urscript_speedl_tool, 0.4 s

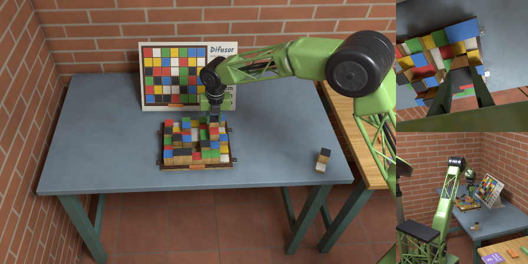R 67 951 892, 0 100 0, 100 0 5, 34. Base. Camera 1074, 0 75 66, 100 -1 0

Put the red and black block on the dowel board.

speedl(in_tool([-0.002, 0.006, 0.022, 0.00, 0.00, 0.00]), a=5)
rq_move(195)
set_base([0.000, 0.000, 0.000])
